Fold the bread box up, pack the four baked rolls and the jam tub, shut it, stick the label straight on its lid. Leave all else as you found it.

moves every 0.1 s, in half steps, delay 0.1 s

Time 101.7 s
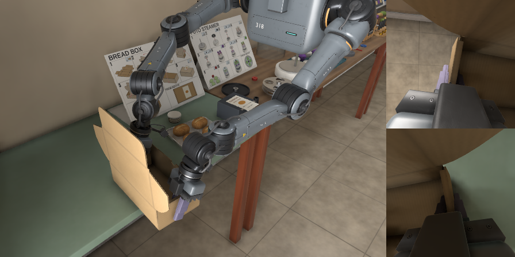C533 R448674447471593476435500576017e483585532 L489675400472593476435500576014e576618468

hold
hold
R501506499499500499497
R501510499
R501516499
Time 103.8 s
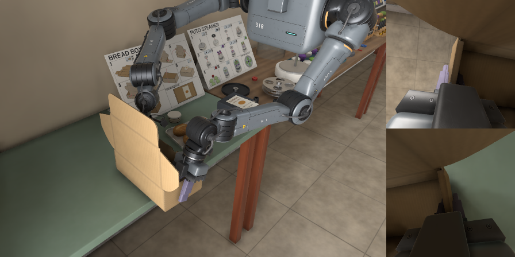C533 R448673462472592474430499572014e470583548 L492673417473593473430500571014e583628477

R501504561501492499500 L511504573501494499500
R501504555500494500500 L510504569501494501500
R500508547500494500500 L509508558501494501500
R501512537500496500529 L507512545500496500529
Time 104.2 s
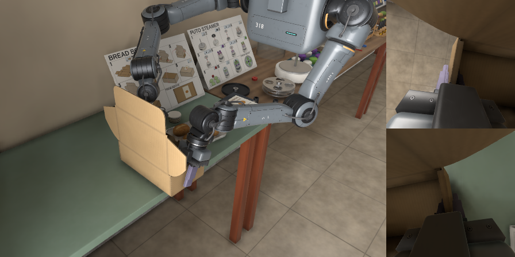C533 R448674475474593473426500568014e463583562 L494674433474593473426500567014e590634482

R501510520500498500500 L502508524
L500506508
L500506503500500500500
hold
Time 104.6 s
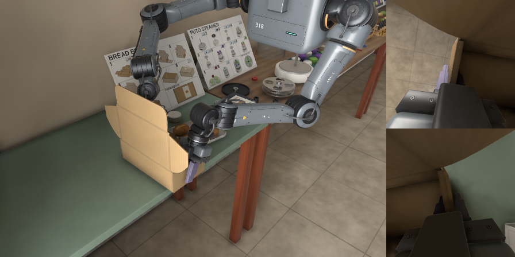C533 R448675478475593472425500567032e461583567 L495675437475593472425500566022e592636483

hold
hold
hold
R500506506503500503500 L503502503497500497500
R493504513513500515500 L511500497487500485500
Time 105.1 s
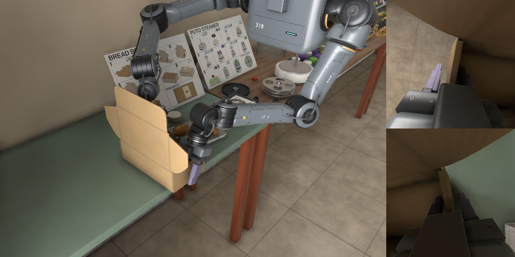C533 R448675478475593472425500567043e461583567 L495675437475593472425500566043e592636483

R488502519522500526500e513488457 L518500489476500475500
R492514512515500519500 L515512487481500482500
R497526506506500508500 L508524494
R499526507 L507526501
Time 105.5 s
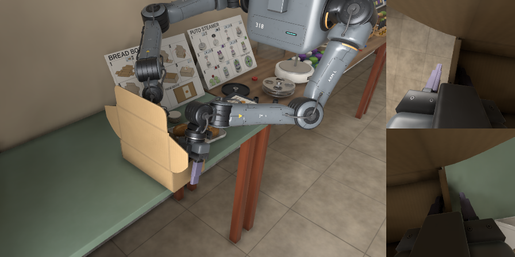C533 R446675480464592482426484565043e463582561 L497675436487591461426517565043e592632474

R500522506499500499500 L504520501503500503500
R508510500487500488500 L496508510513500512500
R515498492479500478500 L489494515521500525500
R513494495484500485500 L493492510516500521500
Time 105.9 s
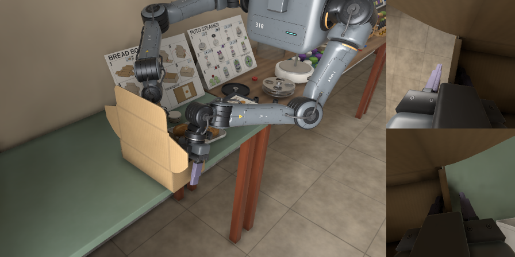C533 R447675480468593479425490566043e462582563 L497675437484593466426511566043e592633477

hold
R500498494496500499500
hold
L499500501
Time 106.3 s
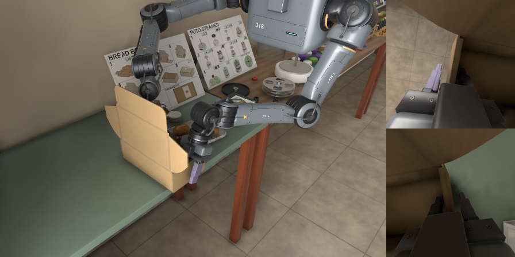C533 R449674479475593472425500566043e460583568 L496674438475593472425500567043e593636483

hold
R500500500
hold
R499498501 L499500501
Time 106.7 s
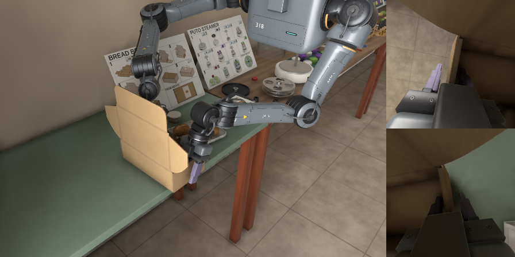C533 R449674479475593472425500566043e460583568 L496674438475593472425500566043e593636483

R499500501 L499500501
hold
hold
R500500500
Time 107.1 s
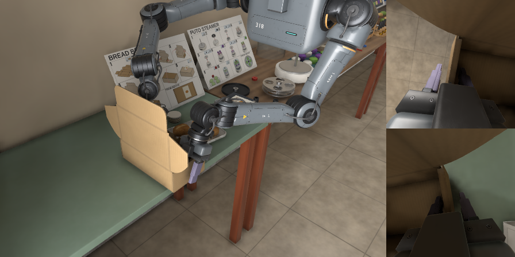C533 R448674479475593472425500566043e460583568 L495674438475593472425500566043e593636483

R500496500 L500498500
R500486500e500482497 L500488500e501488499
R500472500e500466497 L500472500e501470499
R499458499e500458497 L499458499e500460500
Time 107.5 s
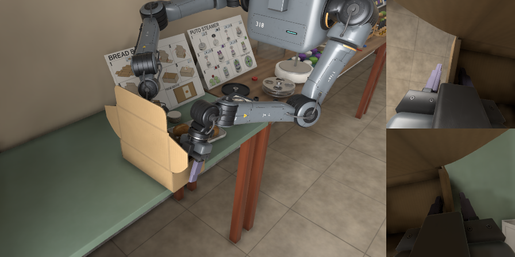C533 R448672480475593472425500566043e460581568 L495672438475593472425500566043e593635483

R499452499e500456500 L499450499e499458499
R499452501e500458500 L500452500e500458497
R500454500e500458500 L500456500e501458499
R500460500e501458499 L501460501e500460500
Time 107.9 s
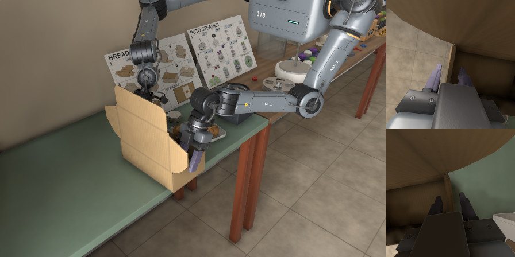C533 R448661479475593472425500566043e460572568 L495661438475593472425500566043e593625482

R500460500e500460497 L500460500e500460500
R500462500e501462499 L500462500e500460500
R500460500e501460499 L501460499e500460500
R500462500e501460499 L500462500e499460501
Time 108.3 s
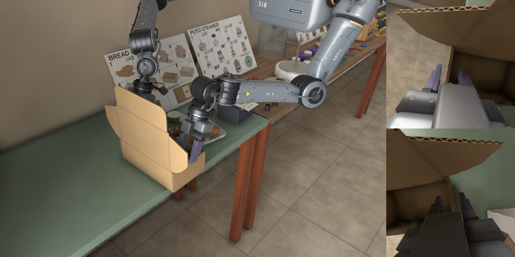C533 R448652479475593472425500566043e460562568 L495652438475593472425500566043e593616482

R500462500e501462499 L500462500e499460501
R500468500e501464499 L500468500e500460503
R500480500e503474497 L500480500e502470504
hold
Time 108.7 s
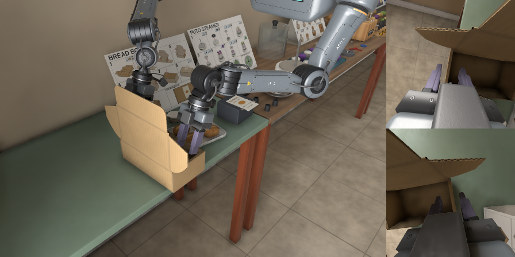C533 R448644479475593472425500566043e460554568 L495644438475593472425500566043e593607482

hold
hold
hold
hold
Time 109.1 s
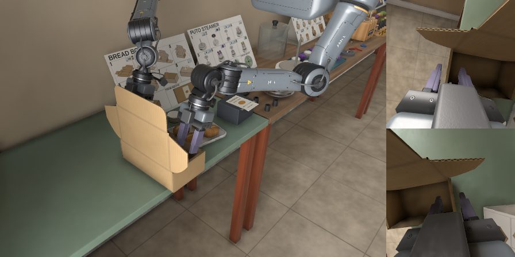C533 R448644479475593472425500566043e460553568 L495644438475593472425500566043e593606483

hold
L501496496496500502500
L502490486492500503500
L505482474488500508500
L507472466482500511500e536502468
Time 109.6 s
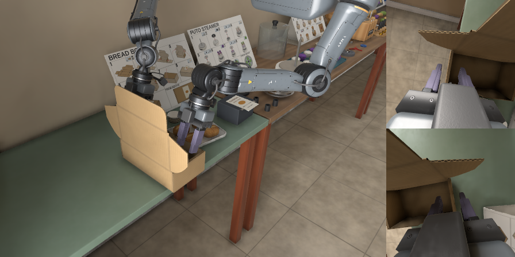C533 R448644479475593472425500566043e460553568 L496643437474592469425501567043e594606481

L509468464478502512500e549500453
L511462467478506515500e556498448
L515462478477510516500e562496448
L518464492479514516500e570492445
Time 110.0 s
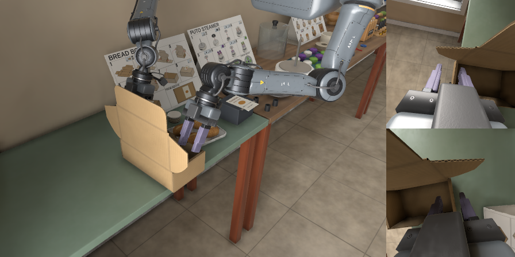C533 R448644479475593472425500566043e460552568 L497636429465583456426505567043e604606472

L524472509482518516500e574484443
L531480523486520515500e579478445
L540492540493522510500e580472449
L550504549497524506500e579468453
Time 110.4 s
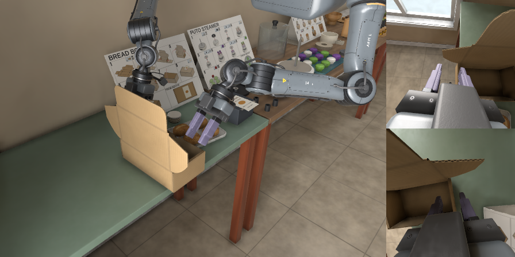C533 R448644479475593472425500566043e460552568 L503630431450571451435506575043e620602459

L560514556503524503500e576466459
L567522560507522498500e571464465
L569526558510520495500e563464471
L566526553510516493500e553466475
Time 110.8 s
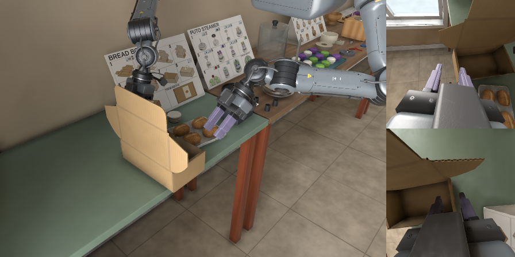C533 R448644479475593472425500566043e460552568 L516632443441570461449504586043e637594449

L560522544510512493500e542472481
L548518534508508494500e531478488
L533514520505506494500e520486494
L516506509e508492497
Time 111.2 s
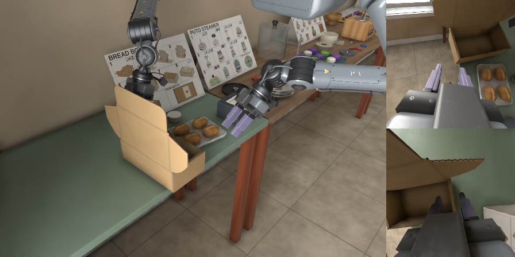C533 R448644479475593472425500566043e460553568 L529637453441575471457501590043e647588445

hold
hold
L500500500
R504500496
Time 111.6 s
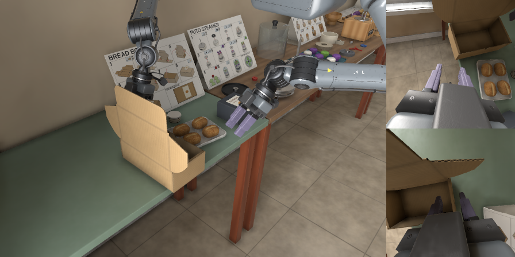C533 R448644479475593472425500566043e460552568 L531638454442576473458500591043e648587445

R514504488497496503500
R527508473494492503500e506516497
R542510460490488502500e511532497
R556508448486486503500e515542495
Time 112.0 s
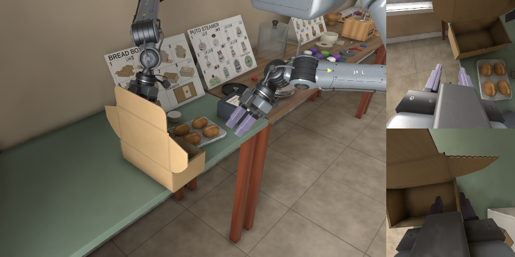C533 R452645475475591468422501563043e461554567 L531638454442576473458500591043e648587445

R567508442482486505500e518546495
R577504438479486508500e524556498
R583498437478490507500e530564500
R584494442478494507500e535570503
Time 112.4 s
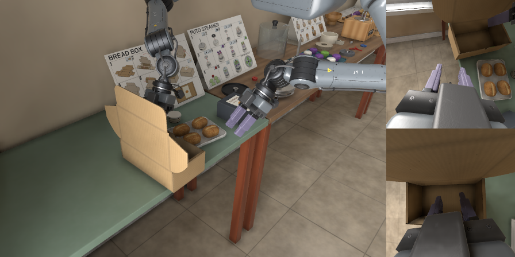C533 R468647462475585453416505554043e465565566 L531638454442576473458500591043e648587445

R579488447478498507500e541574506
R572482458480504506500e548578509
R560480474485510505500e554578515
R548484493490518505500e560576520
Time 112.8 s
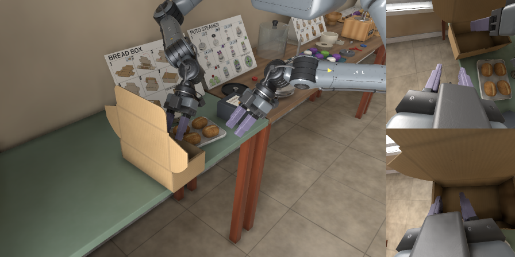C533 R485643452471576441416510554043e475581566 L531638454442576473458500591043e648587445

R533490511496524502500e565574524
R521498530503526497500e568568527
R512508549510528493500e569562531
R509516563517530488500e571554533
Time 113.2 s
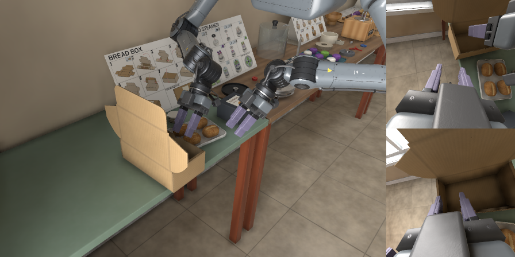C533 R491642456462576447427511568043e489598572 L531638454442576473458500591043e648587445

R507526575521528484500e569546531
R509532582522526482500e565538533
R512534584523524481500e561532532
R517534581523520481500
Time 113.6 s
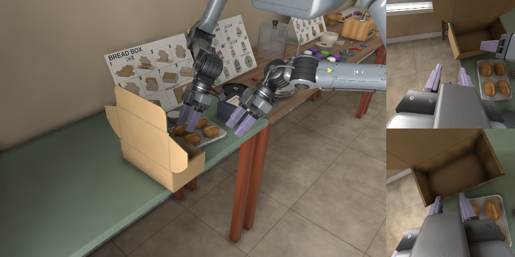C533 R493648473464588469444507583043e506609579 L531638454442576473458500591043e648587445

R518530574520518481500
R518526566518514481500e542516520
R516520553515510484500e529510516
R514514538511508488500
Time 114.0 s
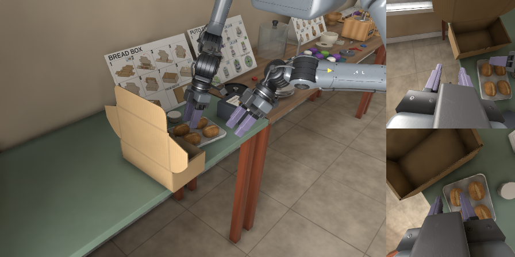C533 R497654489476596486455502589043e517614585 L531638454442577473458500591043e648587445

R506506520505504494500
hold
hold
hold
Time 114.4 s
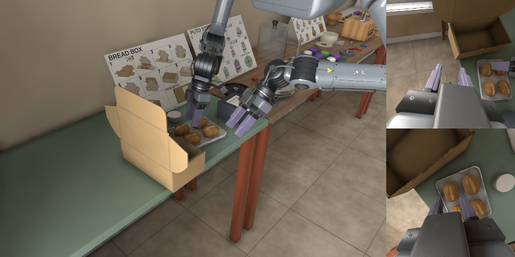C533 R499656493480597490458501591043e521615587 L531638454442576473458500591043e648587445

hold
R500526500501502501519
R500552500
R500564500
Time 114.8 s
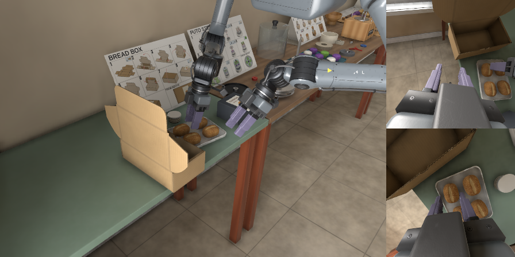C533 R498660493479597491458499591043e520615587 L531638454442576473458500591043e648587445

R501568501
R501562501
R500550500
R500528500
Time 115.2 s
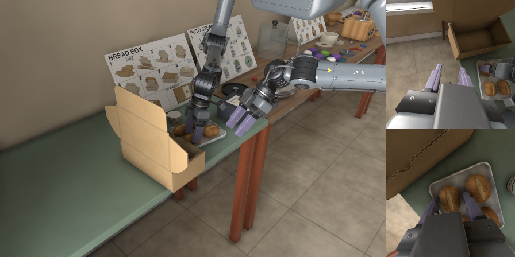C533 R499674493479597491459499591062e523615587 L531638454442576473458500591043e648587445

hold
R500510500503500500497
hold
R500510503501500501497
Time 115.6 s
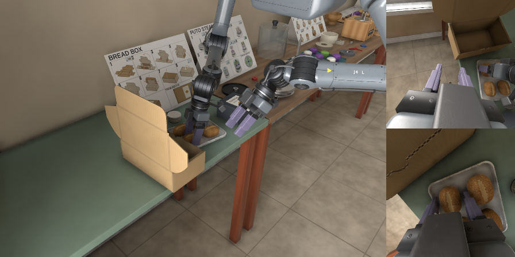C533 R499675493480597490458501591061e524615587 L531638454442576473458500591043e648587445

hold
R499510504504502501497
hold
R497510506504500501497
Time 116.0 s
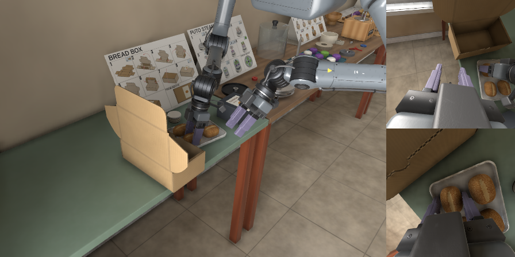C533 R499675492480597489458501591055e525615587 L531638454442576473458500591043e648587445

hold
R499510507503500503497
hold
R497510509506502503497
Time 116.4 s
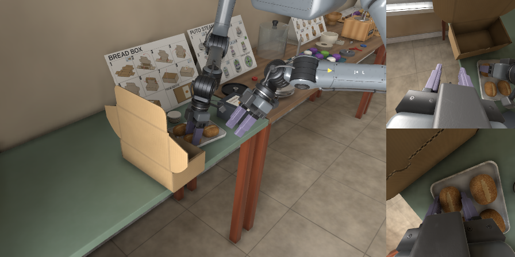C533 R499675492480597489458502591050e525616587 L531638454442576473458501591043e648587445

hold
R497494509504500501497
R496466510504500501497
R497440503503500503497
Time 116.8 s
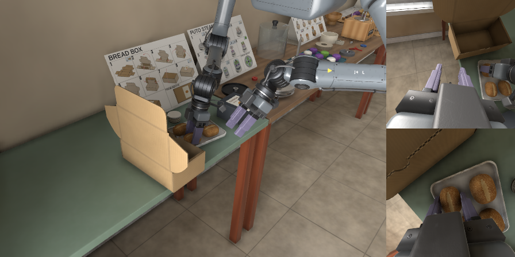C533 R499673493480598490458500591048e524615587 L531638454442576473458500591043e648587445

R497430497501500501497
R500446497500500500497
R500476500500500500497
R501496501500500500497
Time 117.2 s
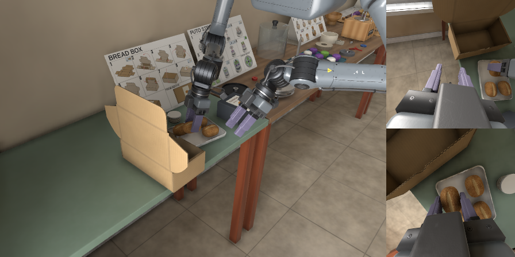C533 R499661493479597490458500591045e521615587 L531638454442576473458500591043e648587445

R500500500500500500497
R500500500500500500497
R492482482500500500497
R481452450500498500497
R470442420499492499497
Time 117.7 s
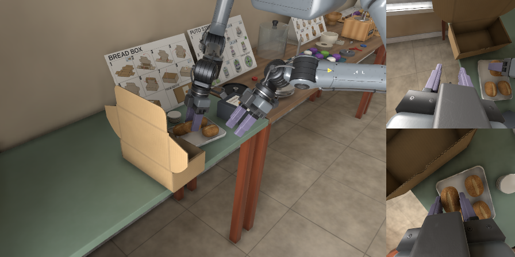C533 R498659492479597491458500591043e520615586 L531638454442576473458500591043e648587445

R465456405497482497497
R465478399497476497497
R463492392496470496500
R460498390494468497497
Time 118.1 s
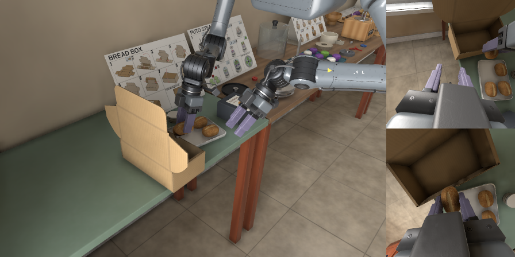C533 R491650472482598487448502585042e521611566 L531638454442576473458500591043e648587445

R462504391494468497500
R467520406494472497497
R476546432494480497500
R486574462496488499497
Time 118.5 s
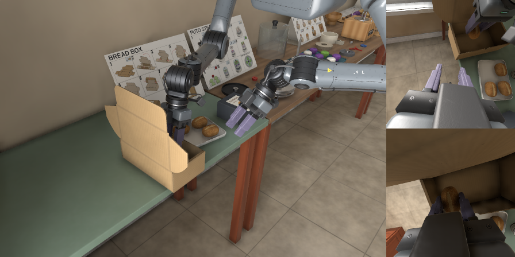C533 R483652449489597480430506571041e519600545 L531638454442576473458501591043e648587445

R494592486
R499590499
R499574501499500501497
R499550501500500500520
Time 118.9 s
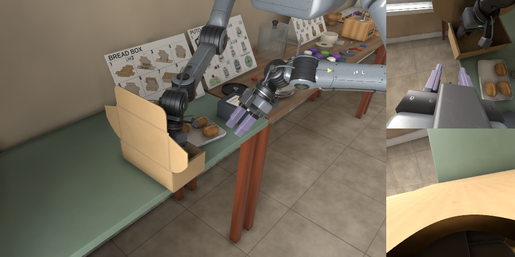C533 R481669443491597478426508567040e517593537 L531638454442576473458501591043e648587445

R499520501
hold
hold
hold
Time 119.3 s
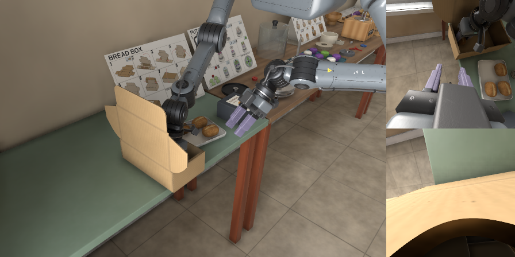C533 R481675443491597478426508567040e516590535 L531638454442576473458500591043e648587445

hold
hold
hold
R500478503
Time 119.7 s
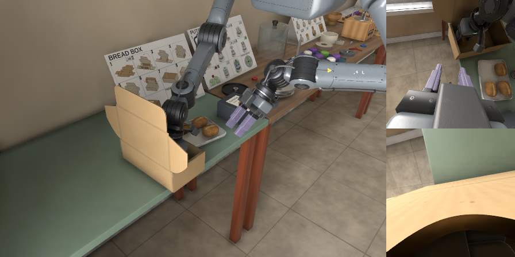C533 R481676444491597478426508567060e516590535 L531638454442576473458500591043e648587445

R502438507
R506414514500500500503
R514412526499502501500
R521422542500504503500
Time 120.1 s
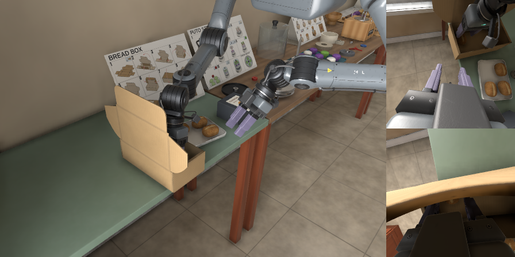C533 R482662446491597478426508567060e518597541 L531638454442576473458500591043e648587445

R535450565502508504500
R549476586502512504500
R556492598502512504500
R558496603502512504500
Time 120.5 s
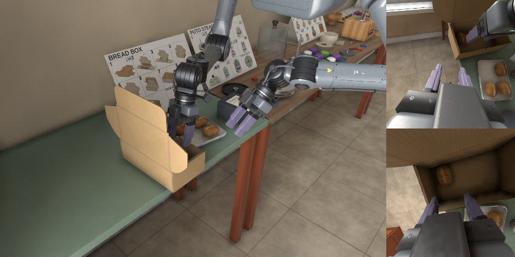C533 R490652461486597479431506572063e523607557 L531638454442576473458500591043e648587445

R558496603502514504500
R559496604503514506500
R559498604503512506500
R558500603500512506500
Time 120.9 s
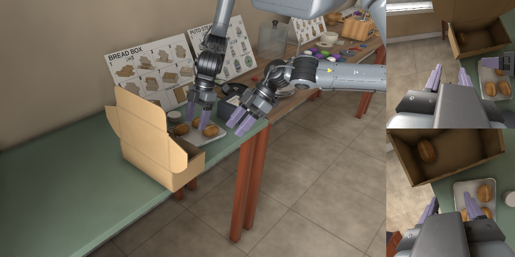C533 R503650484480596481438502578063e522614580 L531638454442576473458500591043e648587445

R555506597500512506500
R549518586502512504500
R533548561501508501500
R520566535501504501500
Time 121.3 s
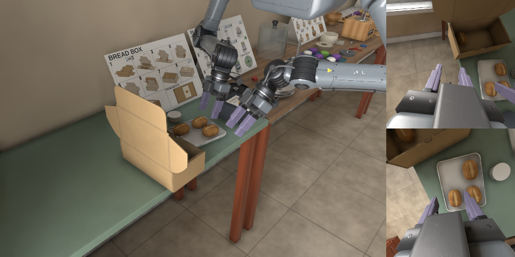C533 R514653504474595483445500583063e512612599 L531638454442576473458500591043e648587445

R510546515
R502514504
hold
hold
